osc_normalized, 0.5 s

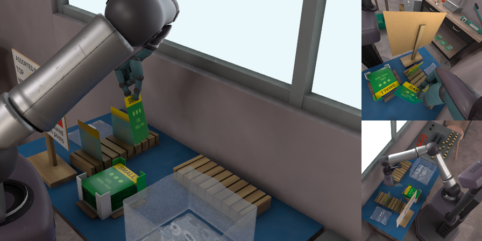R 448 256 217, -2 -33 -94, -66 72 -23, 0, tips 15 39 124, 16 54 126, 6 45 64, -10 42 58, -22 41 52. Base. Camera 51 -711 707, 43 77 -48, 87 -49 1

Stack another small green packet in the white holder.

[-0.080, -0.068, 0.005, -0.150, -0.071, -0.568, 1.00, 0.000, 0.000, 0.000, 0.000, 0.000, 0.000, 0.000, 0.000, 0.000, 0.000, 0.000, 0.000, 0.000, 0.000, 0.000, 0.000, 0.000, 0.000]
